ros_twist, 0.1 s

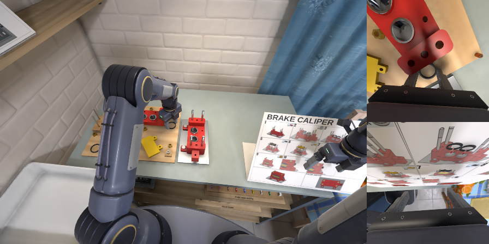R 382 -419 962, 0 0 -100, 12 -99 0, 100. L 556 184 842, 0 0 -100, 85 -53 0, 46. Base. Head 12 50. Camera 48 15 1502, 62 13 -77, 20 -98 0

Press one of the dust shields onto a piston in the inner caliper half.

right_twist: {linear: {x: 0.000, y: 0.000, z: 0.000}, angular: {x: 0.00, y: 0.00, z: 0.00}}
right_gripper: {position: 0.100}
left_twist: {linear: {x: 0.004, y: 0.002, z: 0.057}, angular: {x: 0.00, y: 0.02, z: -0.13}}
left_gripper: {position: 0.036}
cmd_vel: {linear: {x: 0.000, y: 0.000}, angular: {z: 0.00}}
head: {pan: 0.00, tilt: 0.00}
